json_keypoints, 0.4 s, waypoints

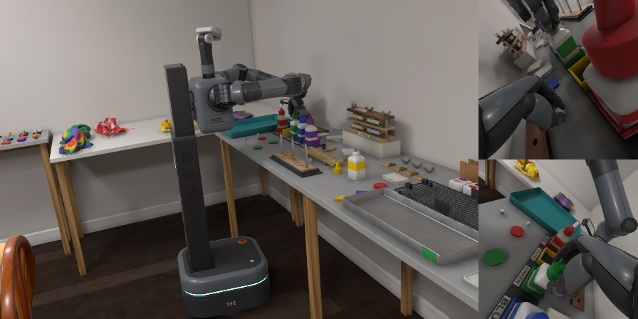R 517 140 135, 1 0 -100, -11 99 -1, 43, tips 17 17 124, 26 76 124, 6 77 125, -13 40 67. L 600 282 19, 1 0 -100, -14 99 0, 5, tips 17 -36 123, 24 -57 125, 6 -57 125, -14 -42 57. Base. Camera -246 -2224 669, 17 94 -29, 97 -21 -10
{"right": {"points": [515.4, 140.6, 255.3, 520.2, 108.5, 135.5, 513.1, 171.6, 135.1], "thumb": [16.6, 16.7, 123.5], "index": [26.2, 76.4, 124.4], "middle": [5.6, 77.1, 124.6], "ring": [-13.1, 40.1, 66.6]}, "left": {"points": [599.7, 281.2, 139.1, 598.8, 293.8, 19.1, 602.2, 269.5, 19.0], "thumb": [16.7, -36.2, 123.1], "index": [24.4, -57.3, 124.6], "middle": [5.6, -57.2, 125.0], "ring": [-13.5, -42.4, 56.5]}, "base": [0.0, 0.0, 0.000]}

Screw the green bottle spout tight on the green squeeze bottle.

{"right": {"points": [516.9, 139.7, 255.3, 538.3, 119.4, 135.6, 498.6, 158.9, 134.9], "thumb": [16.6, 21.7, 123.5], "index": [26.2, 72.4, 124.4], "middle": [5.6, 72.1, 124.6], "ring": [-13.1, 40.1, 66.7]}, "left": {"points": [599.7, 281.9, 138.6, 599.1, 292.2, 18.6, 601.8, 272.4, 18.6], "thumb": [17.1, -45.2, 120.1], "index": [24.4, -52.0, 122.5], "middle": [5.6, -53.1, 122.3], "ring": [-13.3, -41.7, 57.0]}}
